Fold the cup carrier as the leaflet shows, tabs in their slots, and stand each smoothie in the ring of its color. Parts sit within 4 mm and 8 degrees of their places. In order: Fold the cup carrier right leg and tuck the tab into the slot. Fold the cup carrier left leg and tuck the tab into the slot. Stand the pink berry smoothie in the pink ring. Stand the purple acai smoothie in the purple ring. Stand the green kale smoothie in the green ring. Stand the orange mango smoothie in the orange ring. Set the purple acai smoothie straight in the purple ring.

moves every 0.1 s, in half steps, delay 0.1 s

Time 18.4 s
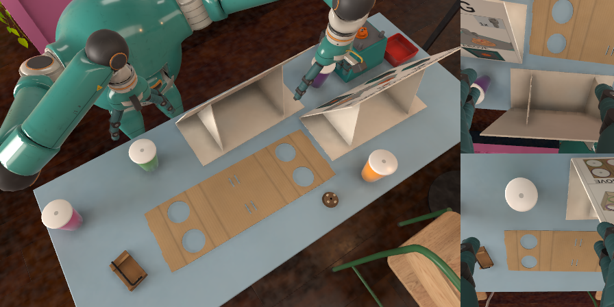C565 R443664353500600499583500556126t500425646i512574647m488574647e391640313 L554659377499600500417499444126t500575645i512426647m488426647e545634445

hold
R500494500 L500492500
R499478502e502484504 L499476502e498484499
R499460502498500499500e501466506 L498458503498500499500e497466500
R499450502e497452508 L499448502e493454502
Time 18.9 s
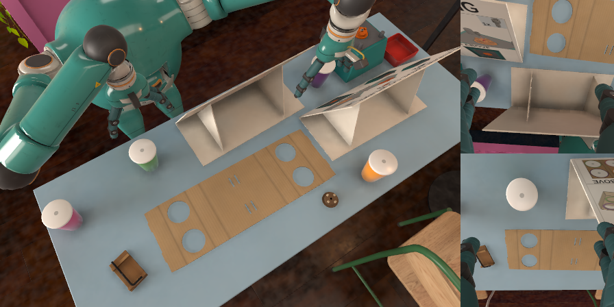C565 R443661353500600499583500556126t500425646i512574647m488574647e392638313 L554655378499600499417499444126t500575645i512426647m488426647e545633444

R499448502e495452509 L500448500e490450500
R500456500e497458508 L500456500e493456499
R501468498e494464505 L501468498e497464500
R502484497502500501500e492474504 L502486497502500501500e500476500
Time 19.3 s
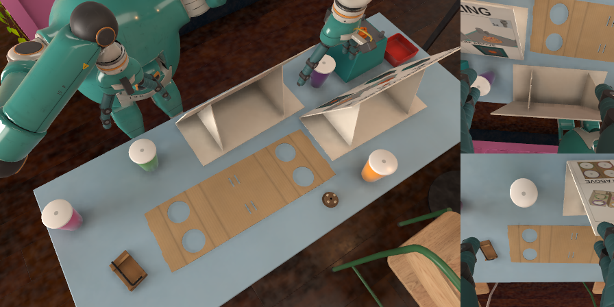C565 R443650354501600498583500556126t500425646i512574647m488574647e391628315 L553644378500600499417499444126t500575645i512426647m488426647e543622444

L502502497
R501504498
hold
hold
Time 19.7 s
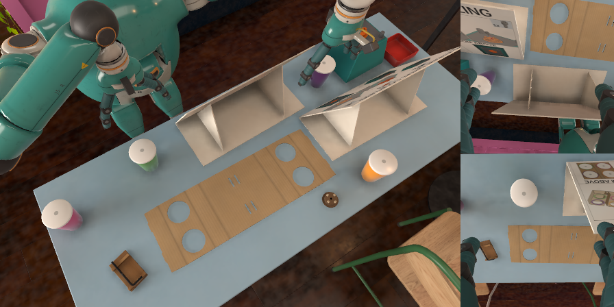C565 R443650353500600499583500556126t500425646i512574647m488574647e390626315 L554645377499600500417499444126t500575645i512426647m488426647e543620444

hold
B503499496
B512494483
B522488469
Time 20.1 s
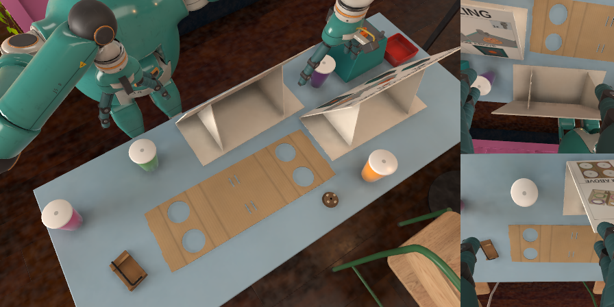C565 R443649353500600499583500555126t500425646i512574647m488574647e389625315 L553644376499600499417499445126t500575645i512426647m488426647e543619443

B526486463
B521490471
hold
L502496514
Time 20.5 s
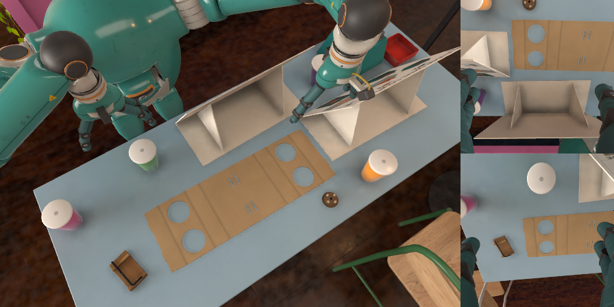C565 R435650337500600500588500547126t500425646i512574647m488574647e379625307 L548645349499600500412500453126t500575645i512426647m488426647e544619420

hold
hold
hold
hold
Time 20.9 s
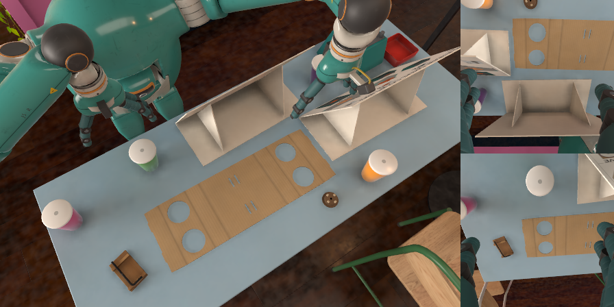C565 R436650339500600499588500548126t500425646i512574647m488574647e379625307 L548644352499600500412499453126t500575645i512426647m488426647e544619420

hold
hold
hold
hold
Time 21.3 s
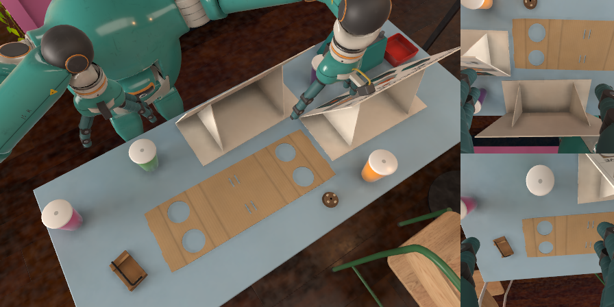C565 R436650339500600499588500548126t500425646i512574647m488574647e379625307 L548644353499600499412499453126t500575645i512426647m488426647e544619420

hold
hold
L500500500
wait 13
Le498492503
Le494482508
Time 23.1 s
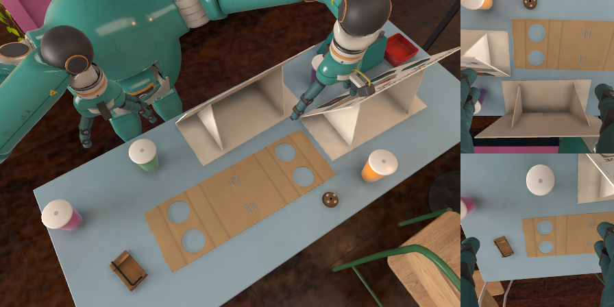C565 R436650339500600499588500548126t500425646i512574647m488574647e379625307 L548644352499600499412499453126t500575645i512426647m488426647e544619420

Le491476511
Le491476511
R500500500 L500500500e490474510
Le489474507
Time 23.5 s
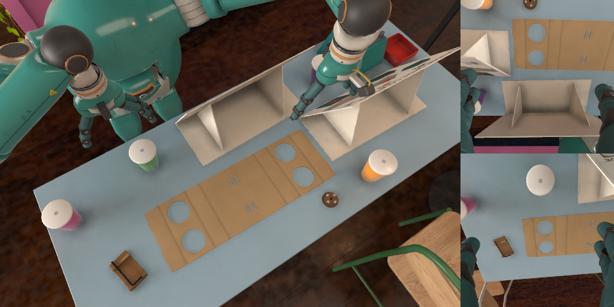C565 R436649339500600499588500548126t500425646i512574647m488574647e379625307 L548644352499600499412499452126t500575645i512426647m488426647e543615422

L498502499e488474509
Le487472507
Le485472506
hold
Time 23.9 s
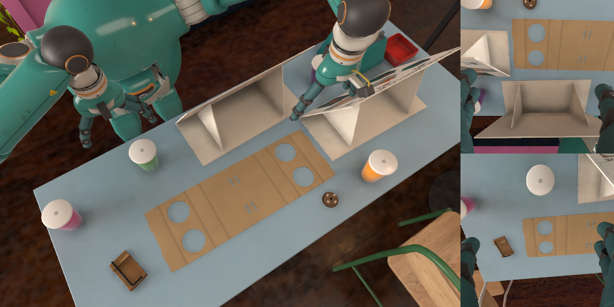C565 R436650339500600499588500548126t500425646i512574647m488574647e379625307 L548644352499600500412499452126t500575645i512426647m488426647e540609424

Le493488502
hold
hold
hold
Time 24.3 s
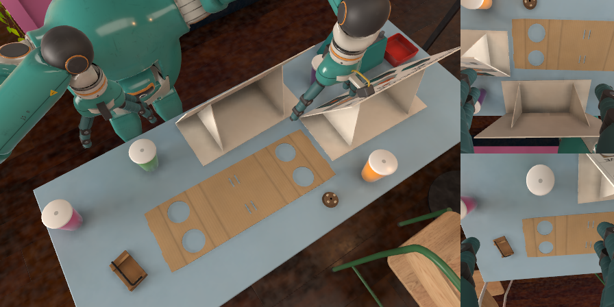C565 R436650339500600499588500548126t500425646i512574647m488574647e379625307 L548644352500600499412499452126t500575645i512426647m488426647e538606424

R500500500500460500500t500506500i500494500m500494500e485478506 L500500500500468500500t500494500i500506500m500506500
R500500500500418500500t500512500i500488500m500488500e469454514 L500500500500434500500t500488500i500512500m500512500
R500500500500402500500e465446519 L499498502500422500500t500488500i500512500m500512500
R500500500500402500500t500510499i500490499m500490499e467450520 L499500502500422500500t500490500i500511500m500511500
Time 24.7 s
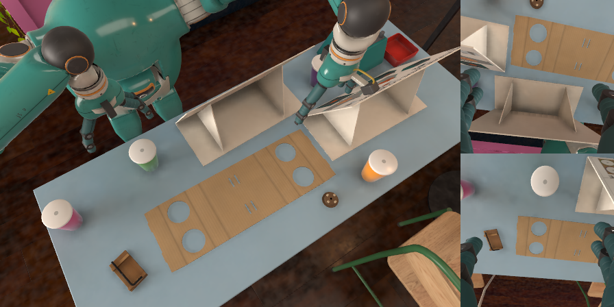C565 R436650339500600499570501572120t500431646i512568647m488568647e375621308 L548644352500600499426499433120t500570646i512432647m488432647e538606425

R500500500500404500500t500507500i500489500m500489500e478464516 L500500500502422501500t500493500i500511500m500511500
R500498500500402500500t500506500i500496500m500496500e488480509 L498502496500426500500t500495500i500511500m500511500
R500500500500402500500t500505500i500495500m500495500e496496502 L489510479500448497500t500495500i500511500m500511500
R501502498501410498500t500501500i500499500m500499500 L475520460501472496500t500494500i500511499m500511499
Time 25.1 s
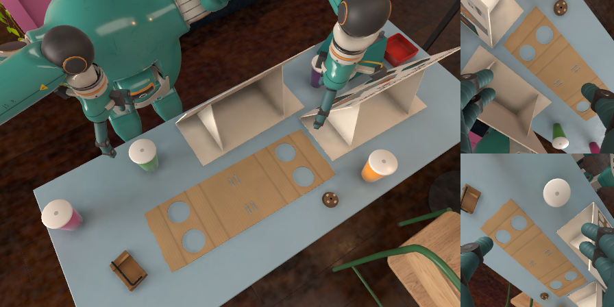C565 R436649339500600499503501600097t500441646i512555647m488555647e371613312 L548644352499600499475499403095t500559646i512446647m488446647e537604425

R505510494507440498500t500503501i500492500m500492500 L463528440501482493500t500493499i500511494m500511494
R511522489512474497500t500499500i500497500m500497500 L453534428501482493500t500492500i500512490m500512490
R519536482518486496500t500504500 L447544425501480493500t500491499i500513485m500513485
R524546476522488494500t500512500i500493500m500493500 L443548427498480493500t500491496i500509489m500509489
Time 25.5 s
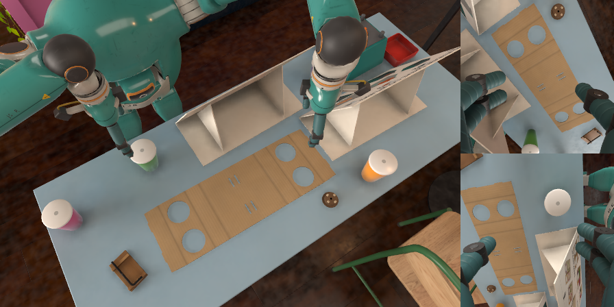C565 R437652338501600504459497591090t500444646i512551647m488551647e371618310 L540650341504600500494501400074t500551646i512460642m488460642e533603415

R525552468522488492500t500502500i500501500m500501500 L439550432496482495500t500491492i500503493m500503493e468500440
R525556461521490489500 L436552435498482496500t500491490i500501498m500501498
R522560456519492485500t500496499 L436552440498482496500t500489488i500499500m500499500
R518562451518492484500 L435556444497482498500t500489496i500504498m500504498
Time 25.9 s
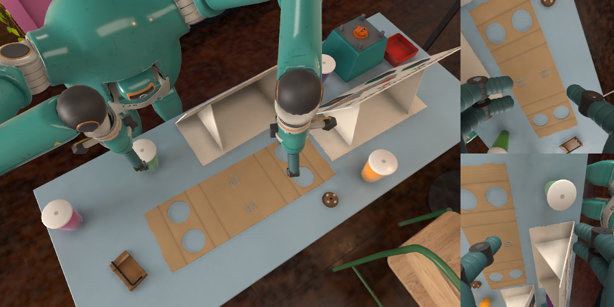C565 R442663332505598521450485585084t500449646i512550647m488550647e370629305 L527661326508600501509500400054t500539639i512468631m488468631e526604401

R515560445514494483500 L431558449496484499500t500502502i500501500m500501500
R511562443511496483500 L427560453497484500500t500501499
R504560442506496482500 L427558461497486500500t500498498i500503500m500503500
R500560442504498482500e463538499 L424560464498486503500t500489494i500508497m500508497e462516455
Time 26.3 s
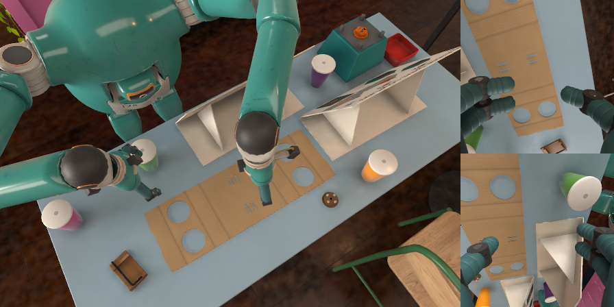C565 R446676321516593532444482581087t500447645i512551647m488551647e365642303 L512674315509600500521498402047t500535635i512470631m488470631e519608388

R496556441501500483500 L423560468498486503500t500498497i500500499m500500499
R490556441498500483500 L422562473498486503500t500501498i500497501m500497501
R486556441497502485500 L422562477498486503500
R483556441495502486500 L419560480499486504500t500502499i500497501m500497501
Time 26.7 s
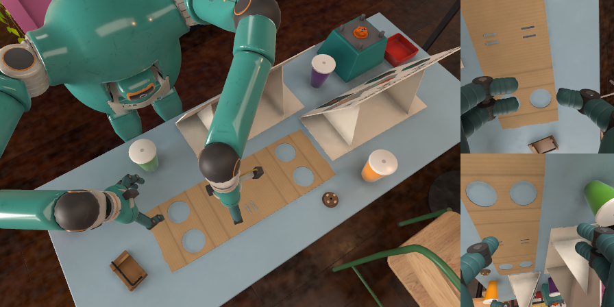C565 R444691306528590533441490580087t500447645i512552647m488552647e355652303 L492689307508600500533497406041t500530630i512471630m488471630e508614377

R477554442493502487500 L418560484499486507500
R474552442491502488500 L417560489499486507500
R473550446490502490500e468514508 L419560493499486507500
R474552452491502493500 L424560497499486507500
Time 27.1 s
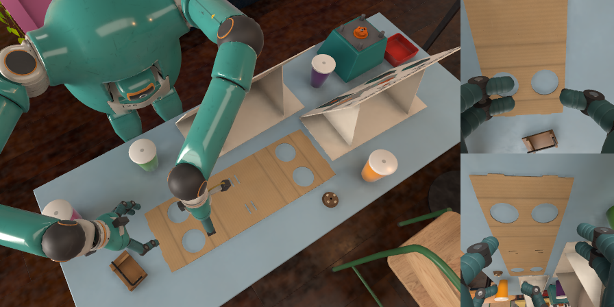C565 R440701295536589529441498581087t500447645i512552647m488552647e350657305 L477701305504600500542499409044t500531629i512470631m488470631e502619371

R478556463492502494500 L440564499499490504500
R486558476 L459568501500494503500
R493558489497500498500 L477572500
R500558497 L493572499
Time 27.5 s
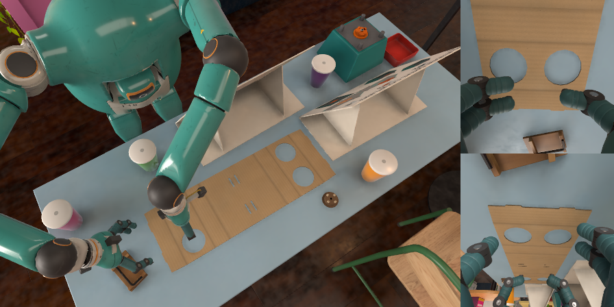C565 R435713287540588524441505581087t500447645i512552647m488552647e345661306 L463715305501600501549500413044t500531629i512469631m488469631e495626365

R500550500 L500562500499500502500
R500536500 L500546500
R502520501 L500526500
hold
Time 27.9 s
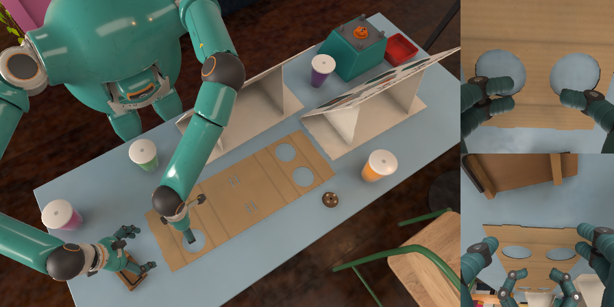C565 R435723286541588524441506581087t500447645i512552647m488552647e345666307 L462728305500600500550501413044t500531629i512469631m488469631e494634363

hold
hold
R501518508e497500500 L502518501500498500500
R502534517500502500500 L502534501
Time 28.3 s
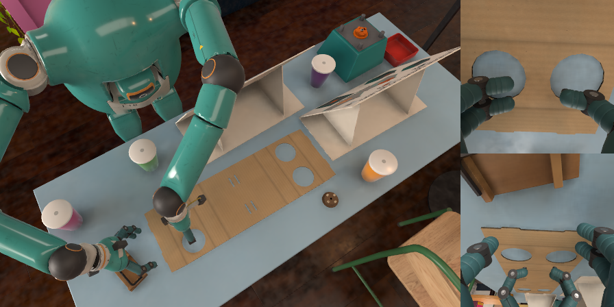C565 R435725287541588523441506581087t500447645i512552647m488552647e345667307 L462729305500600500550500413044t500531629i512469631m488469631e494635363

R505534514 L502536501e492514497
R505526506 L501524498498500499500e491510495
R503522502 L500518500
R502522501 L499518502
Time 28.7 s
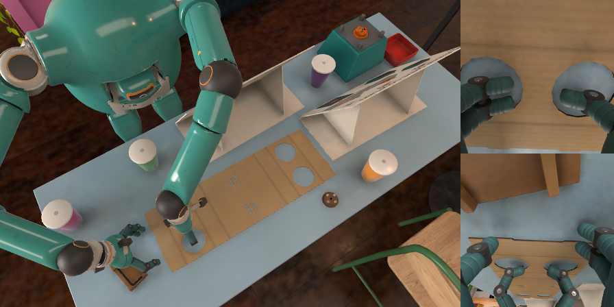C565 R436731289541588523442506581088t500447645i512553646m488552647e346669307 L462736305500600500550500414044t500531629i512469631m488469631e492639362

R500526503 L500516500
R500530503 L501518498
hold
Li500500502m500500502
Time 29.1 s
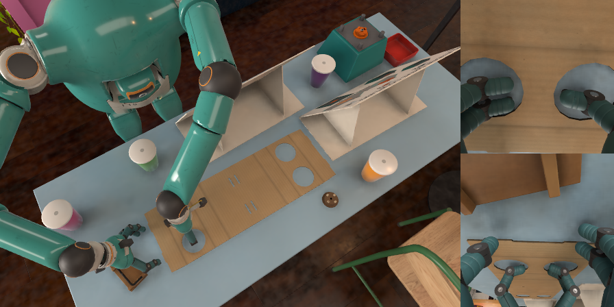C565 R436731289540588525442504581088t500447645i512552645m488552647e347669307 L462737305500600499550500414044t500531628i512469629m488470629e492640362

Ri500500503 Lt500501501
Lt500501502
Lt500495501i500503502m500503502
Ri500500503 Lt500494501i500504502m500504502
Ri500500503
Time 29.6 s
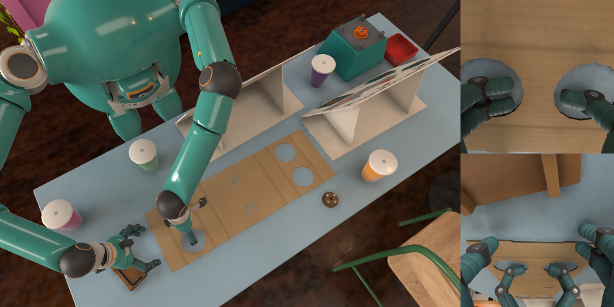C565 R436731289539588525442503581088t500447645i512552645m488552647e347670307 L462737305500600500550500414042t500530629i512470629m488470629e492640362

Ri500500504 Li500504501m500504501
Lt500498501i500504501m500504501
R500528503495500496500 Li500504501m500504501
Lt500503501i500504501m500504501
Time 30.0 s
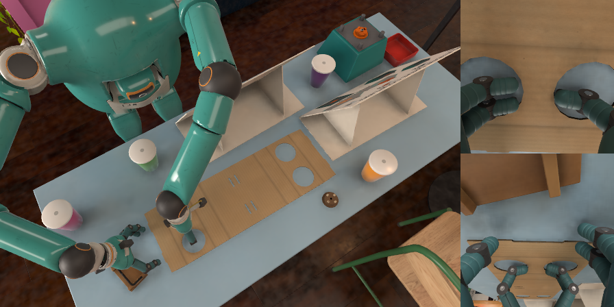C565 R436731289539588525442503581088t500447645i512552647m488552647e347669307 L462737305500600499550500414034t500526629i512475629m488475629e492640362

R499530504 Li500504501m500504501
hold
Li500503502m500503502
Li500503502m500503502
Ri500500501 Li500503502m500503502
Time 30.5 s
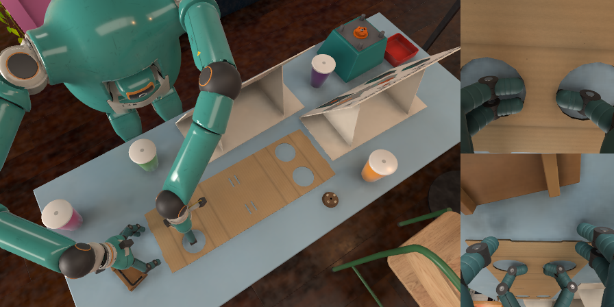C565 R436731289539589525441503581087t500447645i512552647m488552647e348669307 L462737305500600499550500414030t500528628i512480629m488479629e492640362

L504516498i500504501m500499501
Li500504501
Ri500501501 Lt500498501i500499501m500499501
Lt500492499i500504500m500504500
Lt500487496i500508497m500509497
Lt500483493i500513495m500513495
R500526503 L503514500
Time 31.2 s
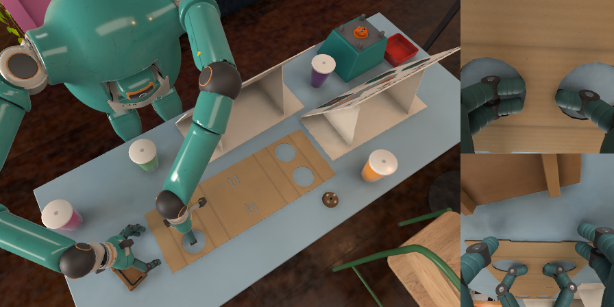C565 R436731289539588525442503581088t500447645i512552646m488552647e348669307 L462737305500600499550499414029t500526628i512480629m488479629e492640362

R500512503 L503502500m500514495
R502496504 L503488500
R502492504i500501502 L503476500i500514494m500514494
R503492502i500501501 L500468500t500487494i500511495m500512495
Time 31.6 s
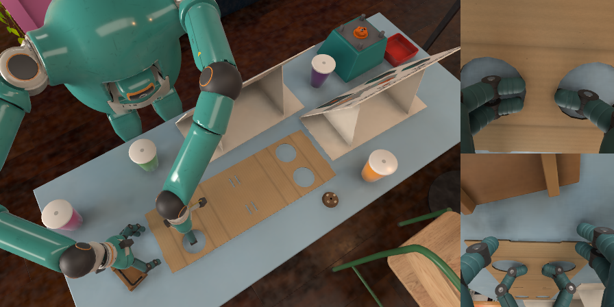C565 R436731289539589525441503581087t500447645i512552647m488552647e347669307 L462736305500600500550500414029t500526629i512480631m488479630e493639362

R502496501i500500499 L499468502t500488494i500510495m500510495
R502500501i500499499 L500474500m500510496
L500486500
Ri500500499
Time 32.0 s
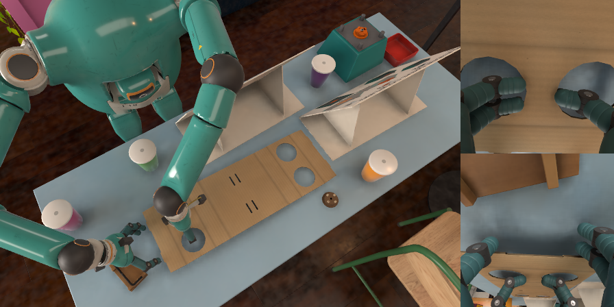C565 R437729290541588523442505581088t500447645i512552647m488552647e346669307 L462729305500600499550500414029t500526630i512481631m488479630e493634363

L499500502
hold
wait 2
L500504500
hold
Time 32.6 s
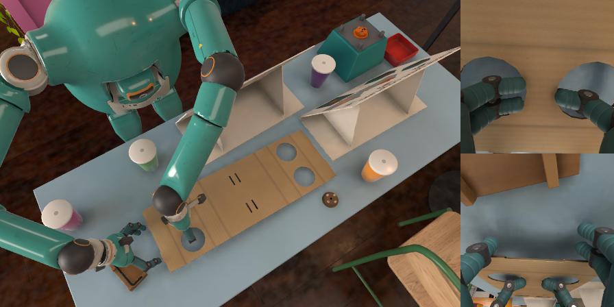C565 R437729290541588523442506581088t500447645i512552646m488552647e346669307 L462729305500600500550500414029t500526630i512481631m488479630e493634363

hold
hold
R514502508 L502498501
R523502516
R519502512 L500506500
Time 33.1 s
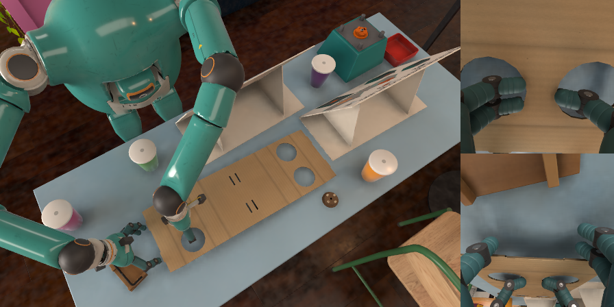C565 R438730291541588523442506581088t500447645i512552646m488552647e348669307 L462729305500600500550500414029t500526630i512481631m488479630e494634363

L498518499
R505500504 L496524499t500486493i500511494m500511495
R508500506 L496524499t500484492i500512493m500512494
R512500507 L497526500t500483492i500513493m500512495
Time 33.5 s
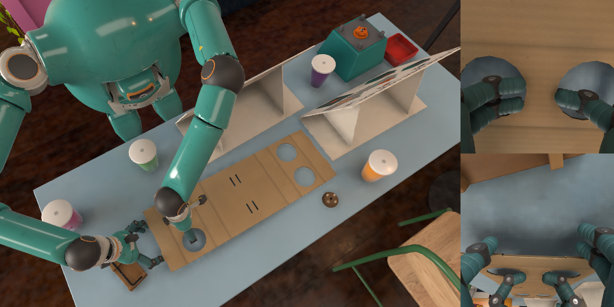C565 R440730292541588523442505581088t500447645i512552646m488552647e348669307 L463731305500600500550500414028t500526630i512481631m488480630e493636363

R514498508 L497526500t500483491
R514498508 L496522499t500482491i500511495m500514495
R514496508t500499501 L496520499i500504500m500516495
R517492511 L494516501m500518494
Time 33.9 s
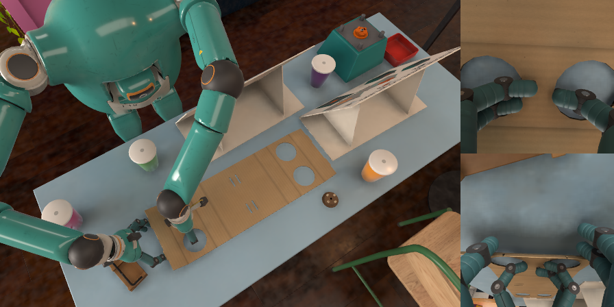C565 R441730293541588523442505581088t500448645i512552646m488553647e349670306 L463736305500600500550500414021t500523630i512493624m488478630e493639362

R519486512500500500500
R523484513499500504500t500499500
R528486517497500508500
R529488518494500511500
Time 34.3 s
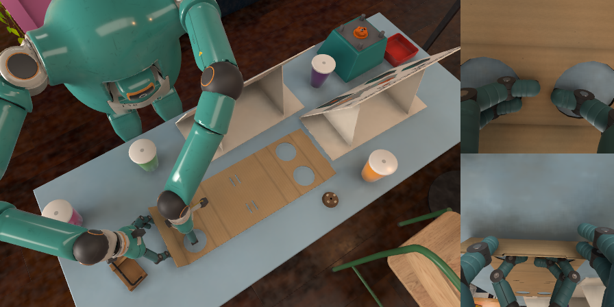C565 R445728294539589523442505581089t500447646i512552646m488553647e352669306 L463737305500600499550499413019t500522630i512494625m488477631e493639362

R529492518492500514500t500499499m500499500e543482490
R529498518491500515500
R526500515491500515500
R522504514493500512500m500498500
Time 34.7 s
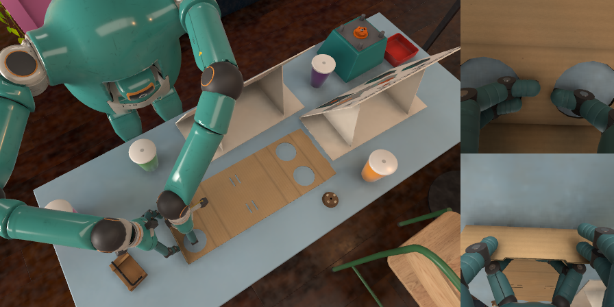C565 R450726297530594518441504581089t500446645i512552646m488553646e360666304 L463737305500600499550499413019t500522630i512495625m488477631e493639362

R517506511495502509500t500501500
R511504506496502505500t500501500
R503502502
R488502493499500502500
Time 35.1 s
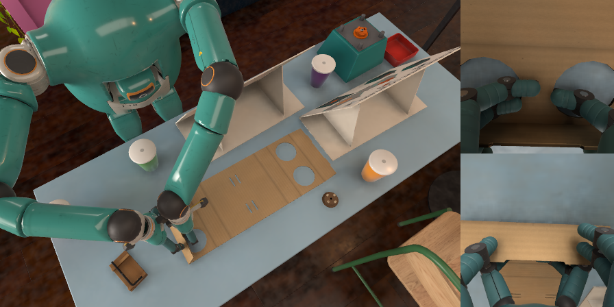C565 R453726299523596514441503581090t500446645i512552646m488553646e366665303 L463737305500600499550499413019t500522630i512495625m488477631e493639362

R469504481498500503500
R457512474495502506500m500498501
R455518473495502509500t500501501
R472512483
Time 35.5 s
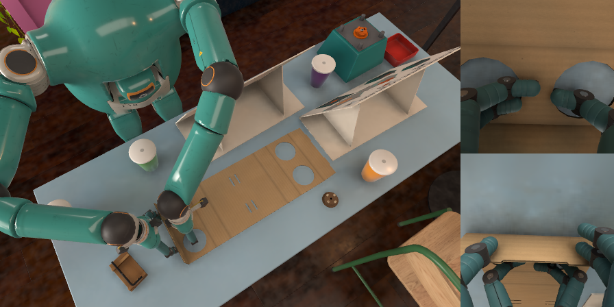C565 R447727296521597512441503581088t500447645i512552646m488551646e362664303 L463737305500600499550500413019t500522630i512495625m488477631e493639362

R491504493m500501500
R498500499499500502500
hold
hold
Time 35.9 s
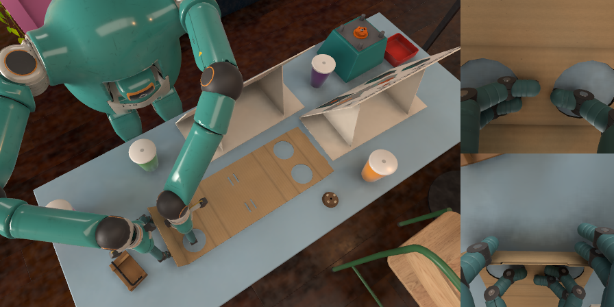C565 R443729294518598510441502581087t500447646i512552646m488551647e361664303 L462737305500600499550500413019t500522630i512495625m488477631e493639362

Lt500489494m500514495
Lt500496498m500505499
Lt500501500i500499500m500499500
Lt500502500i500498500m500498500
Lt500504500i500496500m500496500
Lt500505500i500495500m500495501
Lt500513501i500481503m500486505
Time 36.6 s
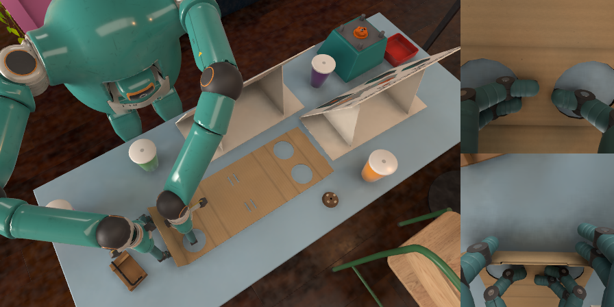C565 R443729294517598510441502581088t500447646i512552646m488552647e361664303 L462737305500600500550500414022t500523629i512492625m488477630e493640362

Lt500513502i500480504m500484506
Lt500511501i500482504m500483507
Lt500507500m500484506
L499510504t500501500m500484506
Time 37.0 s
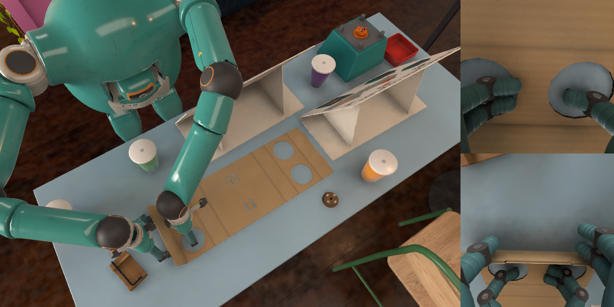C565 R443729294517598510441502581088t500447646i512552646m488552647e361664303 L462736304500600499550500414046t500535630i512475629m488470632e493639362

L499502504t500496500i500498501m500485506
L501494506500496500500t500494500m500485505
L507490508498492503500m500488504
L514488511495490509500m500494502
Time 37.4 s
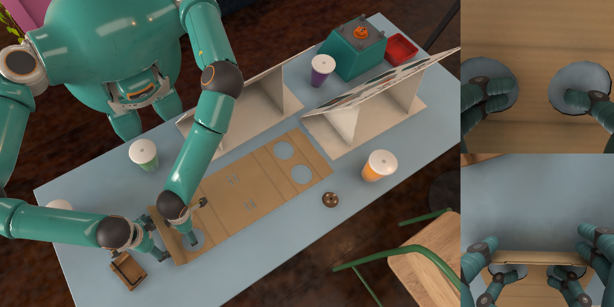C565 R443729294517598510441502581088t500447646i512552646m488552647e361664303 L462735305499600500551500414052t500534630i512470630m488459636e493638362

L525488514491486518500m500505498
L529492518486484525500m500513494
L532496520485482529500m500515493
L532498520485482529500
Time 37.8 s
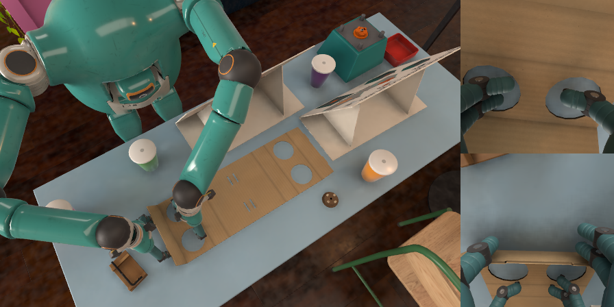C565 R443729294518598510441502581088t500447646i512552646m488552647e361664303 L468733308485598491561502421049t500532630i512470631m488462635e510634369

L531504519485488529500t500500501
R500502500 L528510519484494531500m500502499
R503506500496498505500 L525512517483498528500t500499500
R506510499495494509500 L520512513486500522500
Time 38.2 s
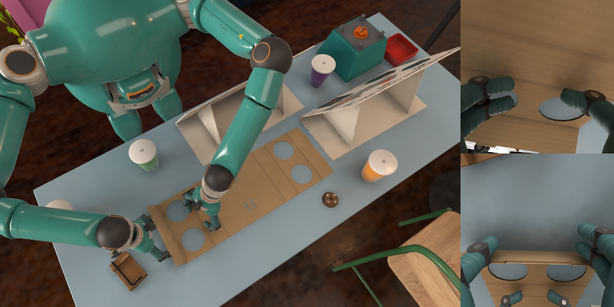C565 R443729294518598510441502581088t500447646i512552646m488552647e361664303 L473733311467592480566507425045t500532630i512470631m488469631e522637377

R506512499494496511500 L512514507492500514500t500500499
R506512502494498508500t500499499 L503518502
R512508507495500506500 L502516501
R521504512496500505500 L502516501
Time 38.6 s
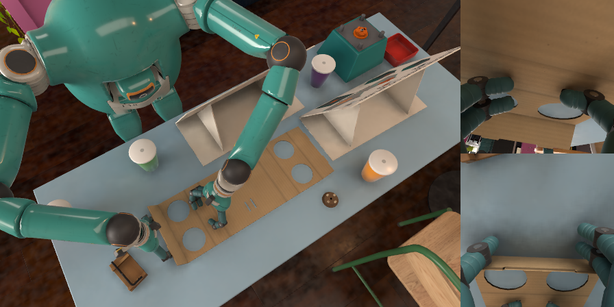C565 R444731294511599506439502579088t500447646i512552646m488552647e367665303 L475735313457586473565509425045t500531629i512470629m488469631e530643383

R525502514 Lt500500501i500500502
R520500513
R515488509503500500500 Li500500503
R512474504502500497500e507484498 Lt500501502
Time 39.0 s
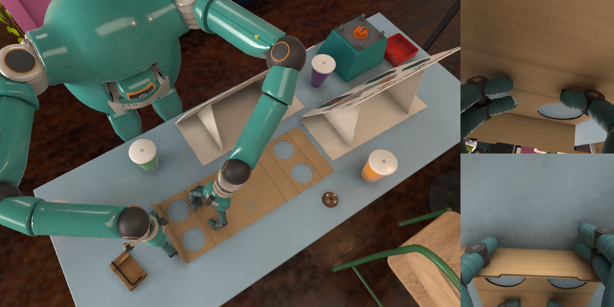C565 R448732296509599505439502579089t500446645i512552646m488552647e370665303 L475735313457586473566509425045t500531629i512469629m488469631e530643383

R514462505502498497500t500501501e502476497
R517456508502498497500 Li500500504
R523454513505500494500
R529454518506500492500
